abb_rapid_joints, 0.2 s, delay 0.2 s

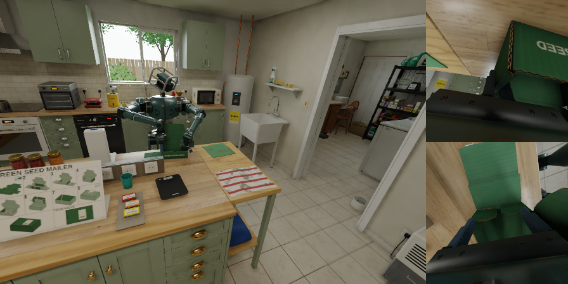R joints 97 21 -105 94 -84 77 164, 456 -55 80, 0 -1 -100, -100 5 0, 99. L joints 94 16 -124 59 -48 97 30, 453 156 46, -61 4 -79, -7 -100 0, 10. Torso joints 456. Base. Camera 1848 -83 770, -86 30 -42, 30 95 6
T_ROB_R: MoveAbsJ [97.3,21.4,-105.5,94.1,-84.1,77.3,164.1], vmax, fine, tool0;
T_ROB_R: g_MoveTo 98.7;
T_ROB_L: MoveAbsJ [94.4,15.8,-124.3,59.4,-48.1,97.0,30.0], vmax, fine, tool0;
T_ROB_L: g_MoveTo 9.5;
Set_torso [455.6];
Set_base [0.0,0.0,0.0];

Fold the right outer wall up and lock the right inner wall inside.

T_ROB_R: MoveAbsJ [96.1,21.0,-106.2,93.6,-84.7,76.4,163.4], vmax, fine, tool0;
T_ROB_R: g_MoveTo 99.0;
T_ROB_L: MoveAbsJ [93.4,15.3,-124.4,58.4,-48.2,97.0,29.4], vmax, fine, tool0;
T_ROB_L: g_MoveTo 5.1;
Set_torso [454.5];
